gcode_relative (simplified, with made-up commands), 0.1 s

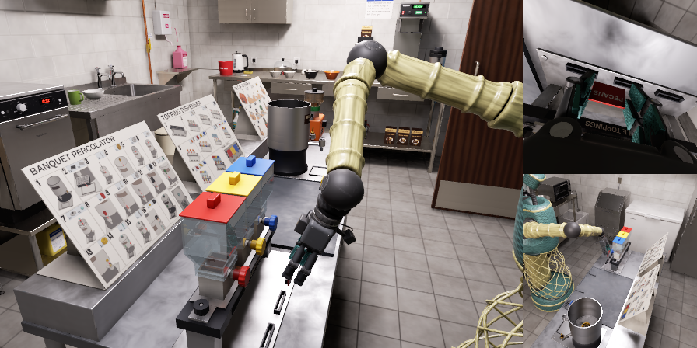R 702 126 90, 37 -4 -93, 9 100 -1, 59. Base. Camera 642 829 614, 19 -91 -38, -98 -21 0

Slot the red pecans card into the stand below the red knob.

G91 G1 X4.1 Y23.0 Z0.0 A0.0 B0.0 C0.0 S48.2
